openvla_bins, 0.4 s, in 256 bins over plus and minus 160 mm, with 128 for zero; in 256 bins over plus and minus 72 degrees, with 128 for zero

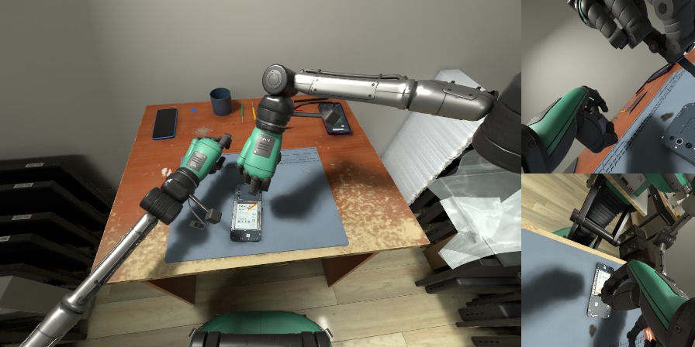R 6 25 500, -7 52 85, -32 80 -51, 0, tips 13 38 124, 21 48 122, 4 54 123, -9 33 67, -19 34 62. L -94 -58 588, 26 -20 94, -38 88 29, 10, tips 17 -29 107, 18 -65 108, 6 -43 74, -10 -40 66, -21 -40 60. Base. Head 0 44. Camera 1258, 0 -60 -80

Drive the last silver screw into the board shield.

128 128 128 128 130 131 1 128 128 128 128 128 128 128 128 128 128 128 128 128 128 128 128 128 128 128 128 128 27 128 128 128 128 128 128 128 128 128 128 128 128 128 128 128 128 128 128 128 128
